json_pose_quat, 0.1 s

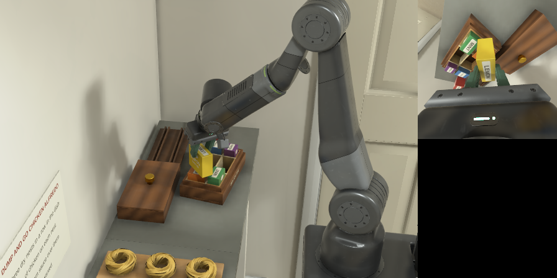R 470 -229 161, 24 -31 -92, 79 61 0, 33. Base. Camera 236 1139 1051, 13 -84 -52, -99 -16 0
{"arm": {"position": [0.470, -0.229, 0.161], "rotation": [0.180, 0.433, 0.879, -0.090], "gripper": 0.033}, "base": [0.000, 0.000, 0.000]}

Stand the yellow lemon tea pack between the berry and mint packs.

{"arm": {"position": [0.453, -0.261, 0.162], "rotation": [0.170, 0.547, 0.812, -0.114], "gripper": 0.030}}
